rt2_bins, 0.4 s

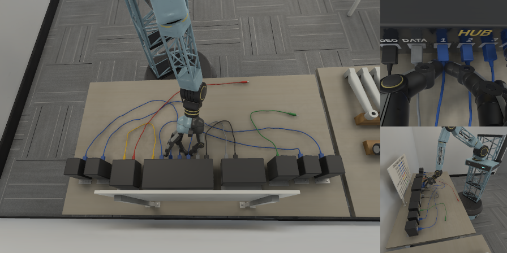R 732 -308 50, 49 -45 -74, -61 -79 7, 0, tips 0 -13 175, 30 95 176, 0 11 178, -30 95 176. Base. Camera 992 -383 976, -36 14 -92, 53 85 -7

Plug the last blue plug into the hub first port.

0 128 128 128 128 128 128 244 128 103 138 128 148 116 128 160 144 128 148 116 128 128 128
